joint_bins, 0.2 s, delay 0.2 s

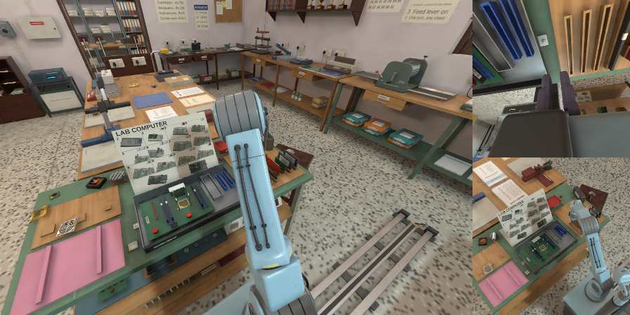R joints 9 35 -23 96 0 62 -54, 542 -220 130, 0 0 -100, -1 -100 0, 13. Torso joints 446. Base. Camera 14 139 666, 67 -41 -62, -52 -85 0

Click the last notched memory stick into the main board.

149 139 131 108 125 139 111 46 128 128 128 128
